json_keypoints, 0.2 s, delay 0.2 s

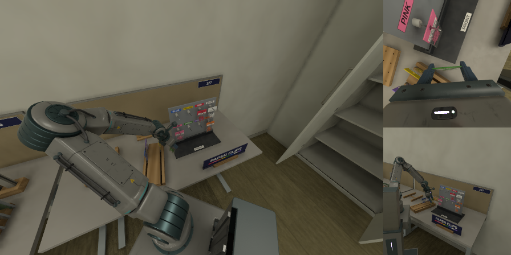R 256 -380 156, -8 -40 -91, -93 36 -8, 64. Base. Head -69 43. Camera -47 73 787, 26 -69 -68, -94 -35 0
{"arm": {"points": [264.9, -331.1, 265.6, 294.8, -394.5, 159.6, 216.7, -364.5, 152.9]}, "base": [0.0, 0.0, 0.000], "head": [-1.210, 0.747]}

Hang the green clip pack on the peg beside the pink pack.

{"arm": {"points": [218.4, -345.6, 281.8, 264.2, -397.4, 175.5, 183.3, -389.3, 168.1]}, "head": [-1.207, 0.747]}
